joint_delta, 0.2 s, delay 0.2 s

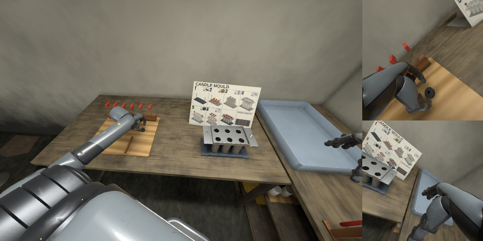R joints 2 89 6 130 74 -66 36, 515 -329 298, 0 -1 -100, 99 15 -1, 96, tips 17 -13 122, 29 106 123, 6 107 125, -18 107 121. L joints -15 53 4 105 38 -54 25, 485 520 53, 1 0 -100, -96 -26 -1, 26, tips 17 -17 123, 26 -75 124, 6 -44 75, -13 -40 67. Torso joints 628. Base. Head 27 45. Camera 123 37 646, 63 32 -70, 46 -89 0

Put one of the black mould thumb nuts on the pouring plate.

R502501498500500500500500t500500500i500500500m500500500r500500500 L505493491486493511496500t499500500i500500500m500500500r500500500 B500500500
